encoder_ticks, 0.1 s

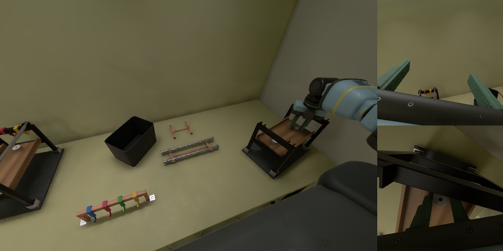R joints 87 66 -73 44 87 -81 -157, 462 -690 139, -1 0 -100, -72 -69 0, 33. L joints 92 111 -34 137 -108 36 27, 405 401 618, 99 -12 -7, -14 -92 -37, 110. Torso joints 458. Base. Head -20 44. Camera 159 -28 638, 68 -25 -70, -34 -94 0
3035,2801,1221,2551,3033,1129,265,33,3093,3317,1656,3606,819,2461,2353,110,458,0,0,2048,1821,2549

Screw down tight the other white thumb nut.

3042,2806,1209,2557,3040,1136,153,33,3094,3317,1659,3605,821,2462,2351,110,458,0,0,2048,1821,2549
